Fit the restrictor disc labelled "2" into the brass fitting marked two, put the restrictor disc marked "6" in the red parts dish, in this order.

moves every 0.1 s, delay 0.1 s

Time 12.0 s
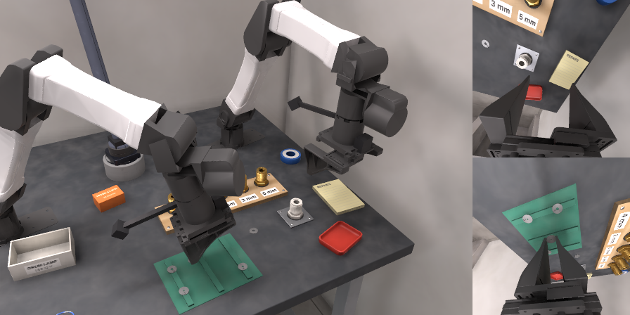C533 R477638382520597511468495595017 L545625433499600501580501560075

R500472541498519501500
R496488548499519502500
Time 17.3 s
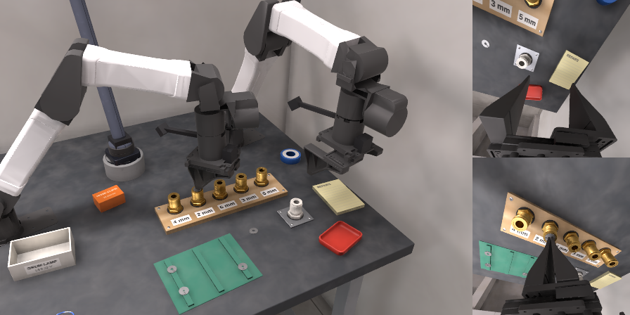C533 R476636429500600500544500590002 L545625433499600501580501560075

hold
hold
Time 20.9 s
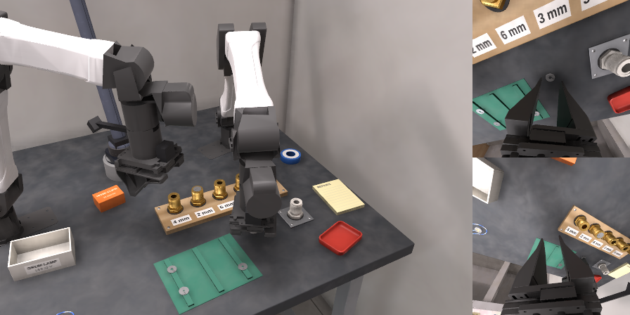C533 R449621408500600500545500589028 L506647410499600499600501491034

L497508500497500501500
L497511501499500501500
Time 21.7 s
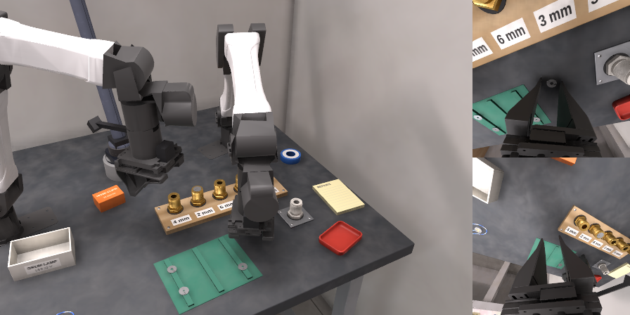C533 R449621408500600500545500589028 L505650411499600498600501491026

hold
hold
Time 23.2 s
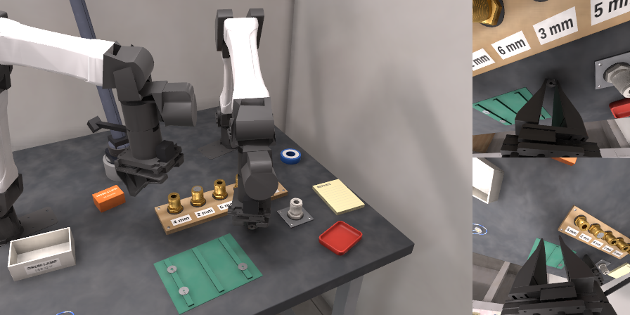C533 R448621408500600500545500589028 L505649413498598481600501492017

L502493497495500501500
L506474490494500500500
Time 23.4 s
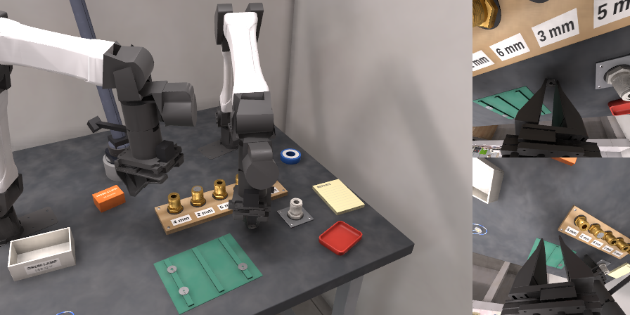C533 R448621408500600500545500589028 L505649413497597474600501492017

L516469488496501500500
L528471485496501500500
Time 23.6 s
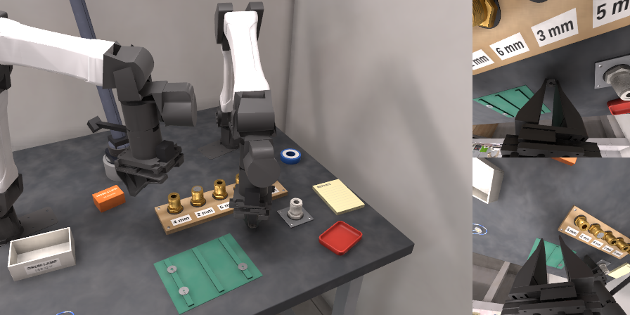C533 R448621408500600500545500589028 L506647413497596474600501492017

L538480484
L544491486498500500500
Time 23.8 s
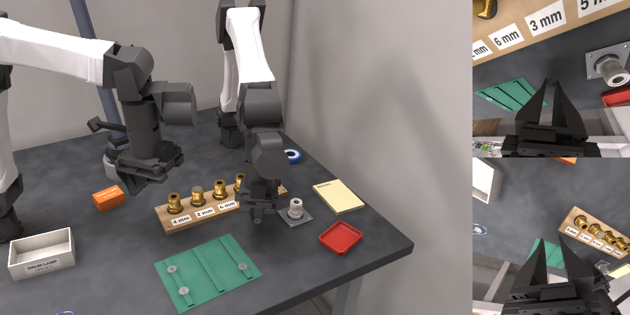C533 R448621408500600500545500589028 L510642411497596472600501492017

L545500490
L546503492
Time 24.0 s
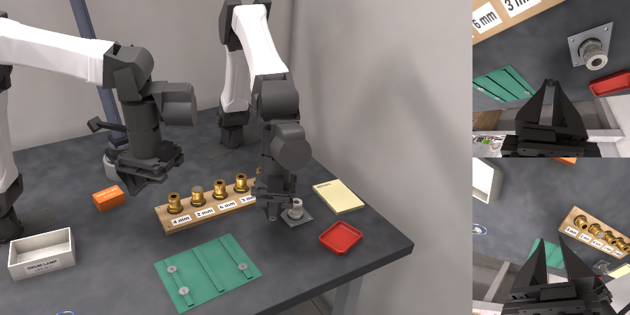C533 R448621408500600500545500589028 L518639408498595469600500492017

L546503492
L547501491
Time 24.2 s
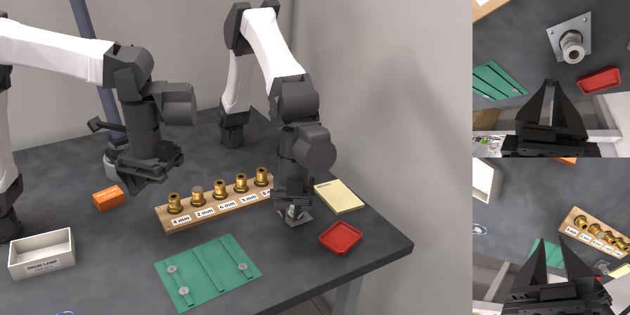C533 R448621408500600500545500589028 L527640407498595470600500492017

L547501491
L544502492
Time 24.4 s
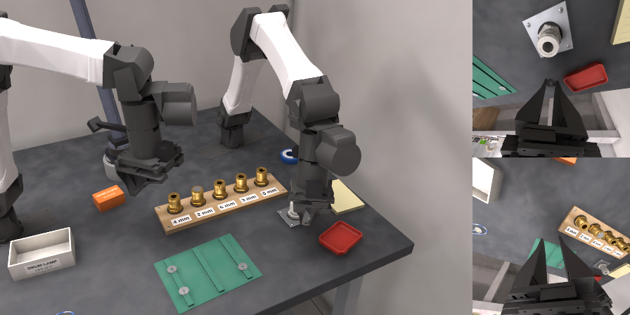C533 R448621408500600500545500589028 L535640405497595470600500492017

L536506494500500501500
L526509496
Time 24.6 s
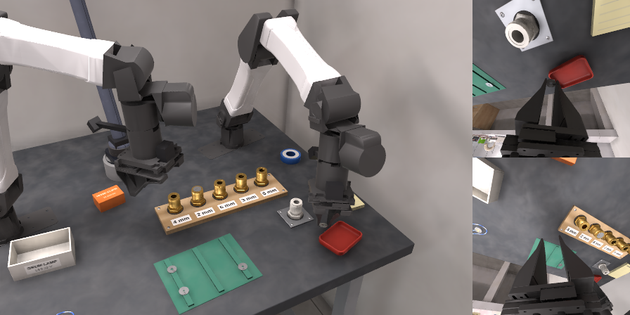C533 R448621408500600500545500589028 L544640404498595470600500492017

L515508498
L508505499
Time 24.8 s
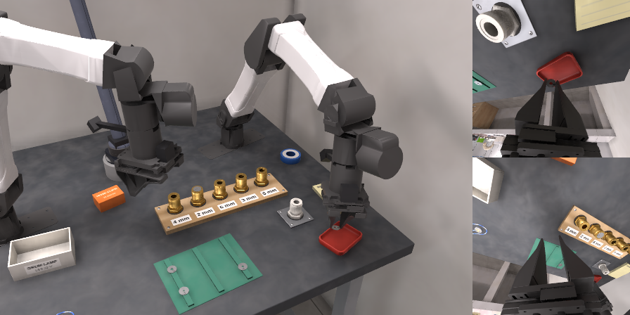C533 R448621408500600500545500589028 L549641403498595470600500492017

hold
hold
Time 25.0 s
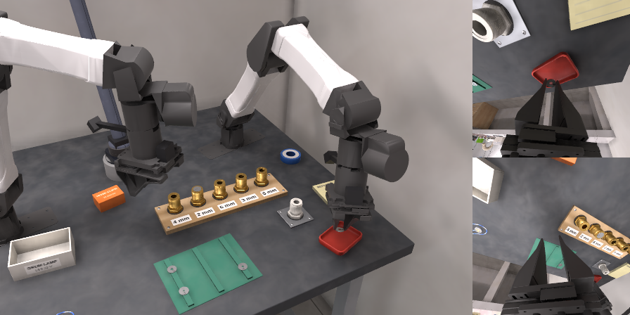C533 R448621408500600500545500589028 L550642403498595470600500492017

hold
L503510503
L505517505501500501500
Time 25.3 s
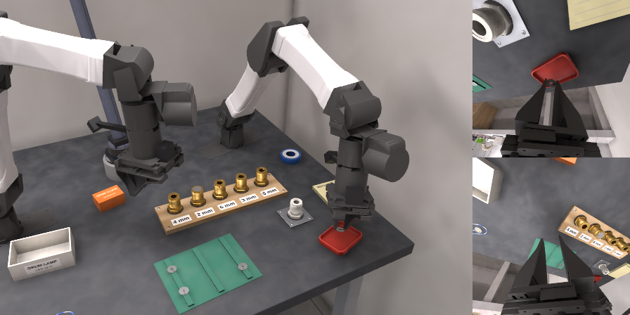C533 R448621408500600500545500589028 L551641403498595470600500492017

L504521507
L501520506502501502500
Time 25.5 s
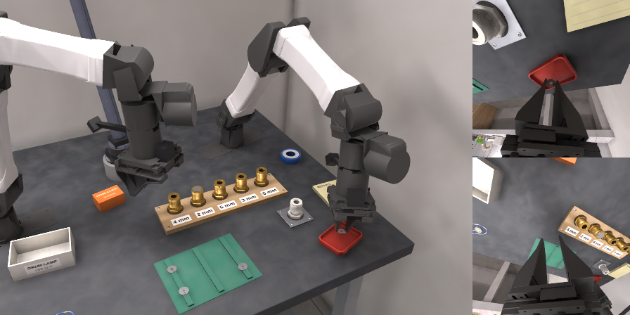C533 R448621408500600500545500589028 L552644403498595470600500492017

L500518505
L500515503
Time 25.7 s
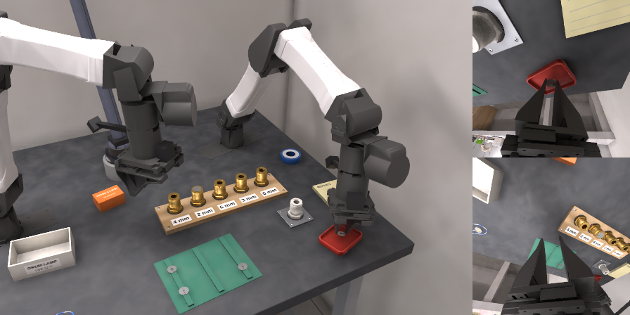C533 R448621408500600500545500589028 L552646404497595470600500492017

L500514503
L500513503
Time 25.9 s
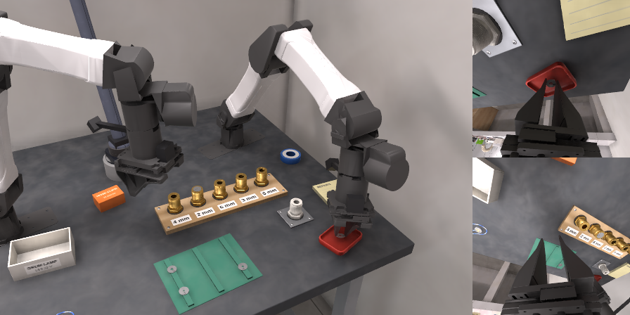C533 R448621408500600500545500589028 L552647404497595470600500492017

L500512503
hold
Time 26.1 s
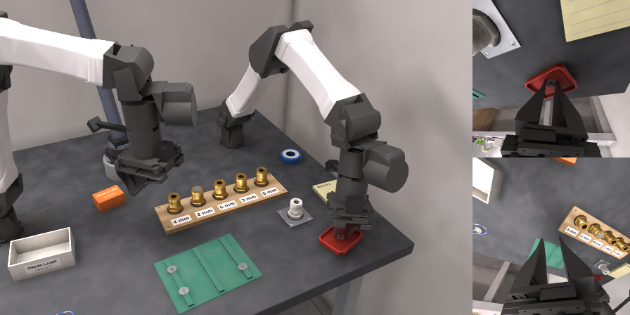C533 R448621408500600500545500589028 L552648404497595470600500492017

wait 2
L500510504502500501509
hold
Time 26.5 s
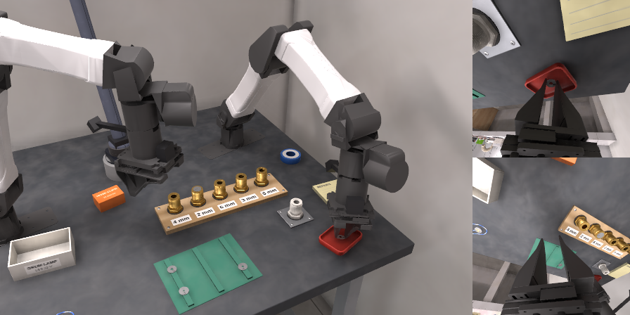C533 R448621408500600500545500589028 L552648404498595470600500492017

hold
hold
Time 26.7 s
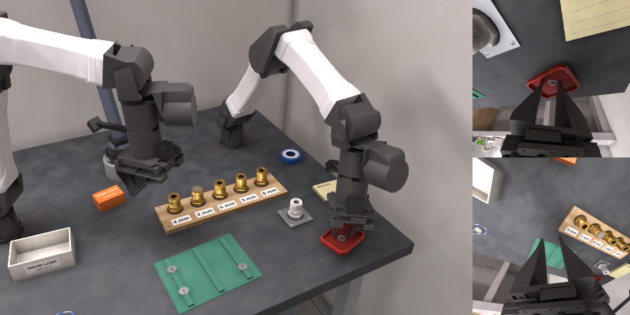C533 R448621408500600500545500589028 L552648404498595470600500492026

L500498502501500501500
L501476500499500500500
L498459507498500499500
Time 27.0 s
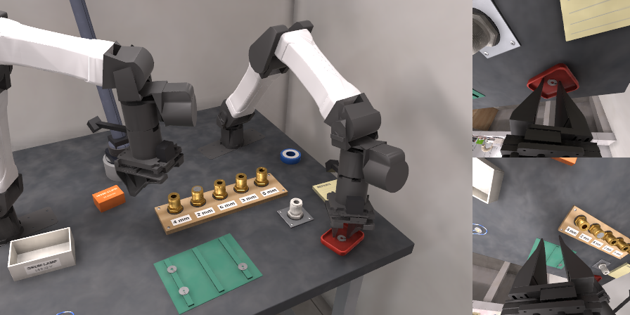C533 R448621408500600500545500589028 L552648404497595470600500492026

L491451518498500499500
L485452527498500499500
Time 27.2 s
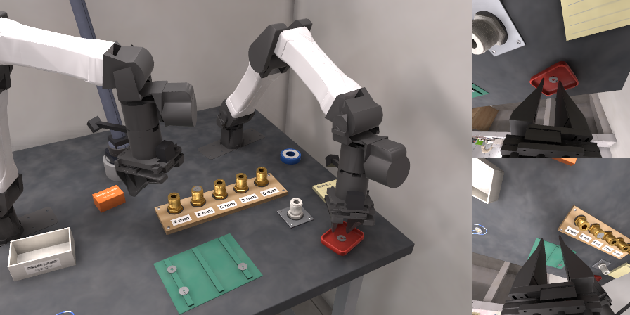C533 R448621408500600500545500589028 L551643405497596471600501492026

L484458531
L487471526499500500500
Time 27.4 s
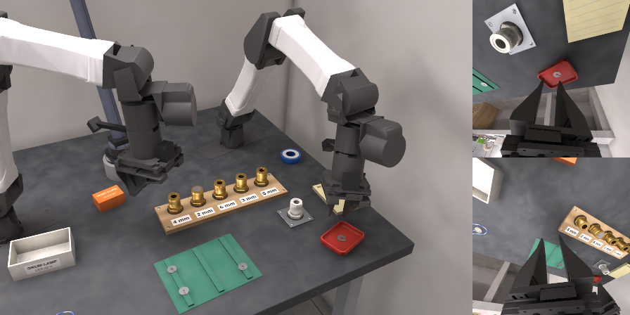C533 R448621407500600500545500589028 L549635409497596471600500492026

hold
L497497508
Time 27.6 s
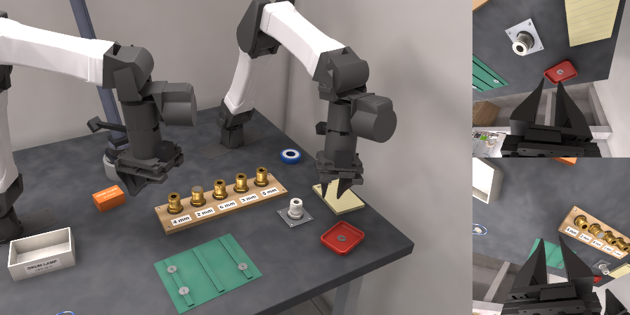C533 R448621408500600500545500589028 L546628414498595469600500492026

hold
hold
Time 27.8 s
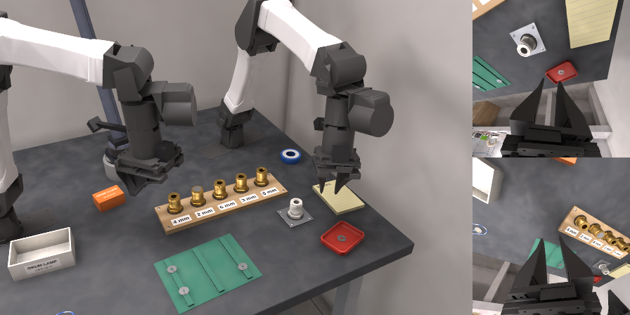C533 R448621408500600500545500589028 L546628415498595470600500492026

hold
hold
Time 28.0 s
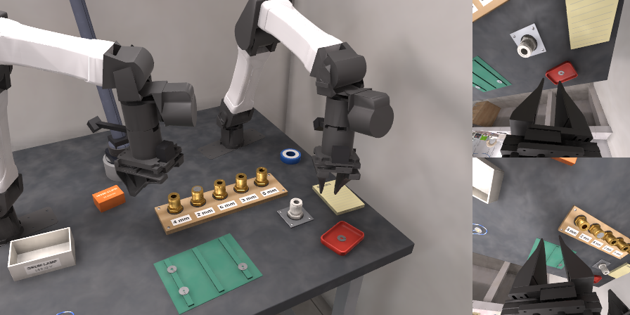C533 R448621408500600500545500589028 L545628415498595470600500492026

hold
hold
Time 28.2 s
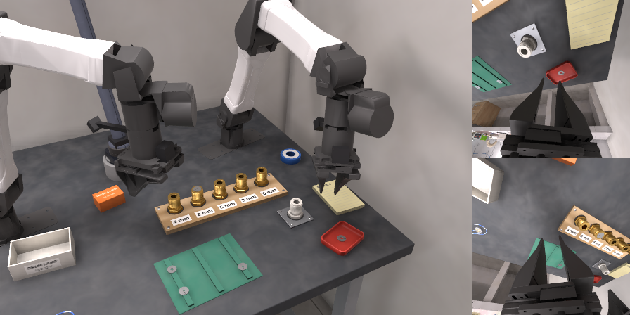C533 R448621408500600500545500589028 L545628415498595470600500492026

hold
hold
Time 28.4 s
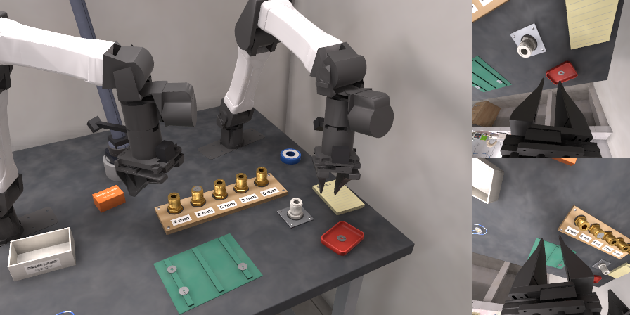C533 R448621408500600500545500589028 L545628415498595470600500492026

hold
hold
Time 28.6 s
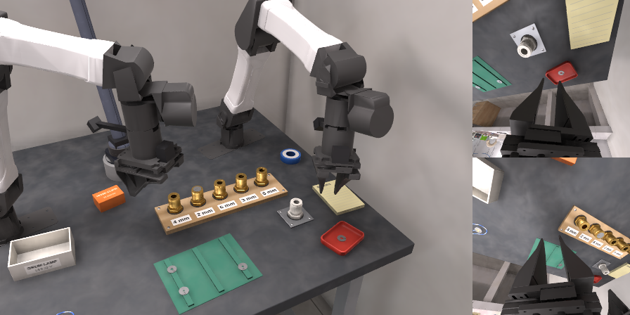C533 R448621408500600500545500589028 L545628415498595470600500492026

done
